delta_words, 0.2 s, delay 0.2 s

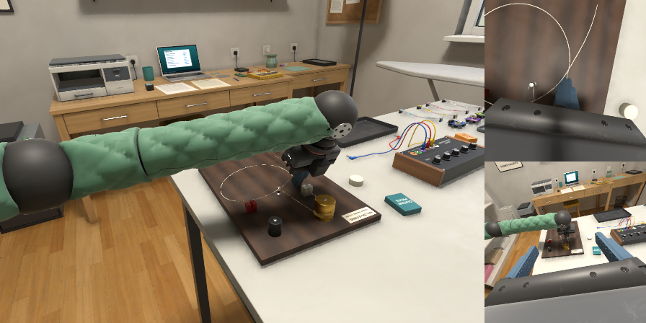R 300 50 241, -43 30 85, 88 -5 46, 110. L 123 347 572, -17 90 40, 92 0 39, 0. Camera 381, -1 46 89, 100 3 0

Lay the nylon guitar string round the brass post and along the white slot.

R right 0 tipaway 0 L left 1 away 1 tipaway 0 open 24
